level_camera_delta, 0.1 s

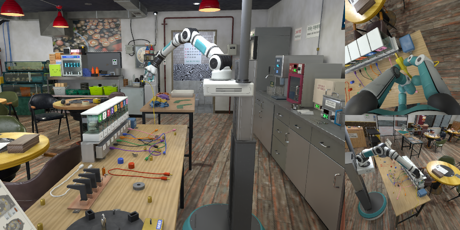R -240 185 2281, -57 82 0, 82 57 12, 39, tips 0 28 100, 13 -1 143, 16 22 108, -16 22 109, -13 -2 144. Base. Camera 1418, 0 21 98, 100 1 0

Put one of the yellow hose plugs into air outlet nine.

R503553485494504493499t500500500i485502492m500500500r500500500l514502491 B500500500
